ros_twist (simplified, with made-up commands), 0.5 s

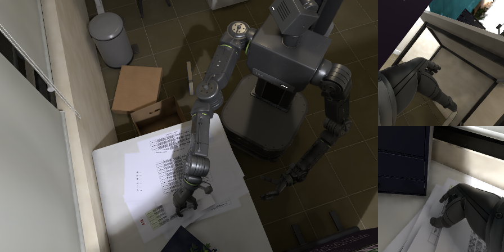R 777 -22 726, 23 41 -88, 87 -50 -1, 28, tips 13 12 104, 13 67 105, 6 37 62, -8 34 55, -18 33 50. L 474 184 445, 44 -90 0, -87 -43 -24, 81, tips 13 10 103, 18 -89 104, 3 -89 105, -11 -90 102, -24 -88 86. Camera 881 112 1870, -32 -25 -91, -53 85 -5

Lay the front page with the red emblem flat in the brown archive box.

right_twist: {linear: {x: -0.001, y: 0.000, z: 0.001}, angular: {x: 0.00, y: 0.00, z: 0.00}}
right_gripper: {position: 0.023}
right_thumb: {thumb_x: 0.000, thumb_y: 0.010, thumb_z: -0.001}
right_index: {index_x: 0.000, index_y: -0.008, index_z: 0.000}
right_middle: {middle_x: 0.000, middle_y: 0.000, middle_z: 0.000}
right_ring: {ring_x: 0.000, ring_y: 0.000, ring_z: 0.002}
right_little: {little_x: 0.000, little_y: 0.000, little_z: 0.000}
left_twist: {linear: {x: 0.000, y: 0.000, z: 0.000}, angular: {x: 0.00, y: 0.00, z: 0.00}}
left_gripper: {position: 0.081}
left_thumb: {thumb_x: 0.000, thumb_y: 0.000, thumb_z: 0.000}
left_index: {index_x: 0.000, index_y: 0.000, index_z: 0.000}
left_middle: {middle_x: 0.000, middle_y: 0.000, middle_z: 0.000}
left_ring: {ring_x: 0.000, ring_y: 0.000, ring_z: 0.000}
left_little: {little_x: 0.000, little_y: 0.000, little_z: 0.000}
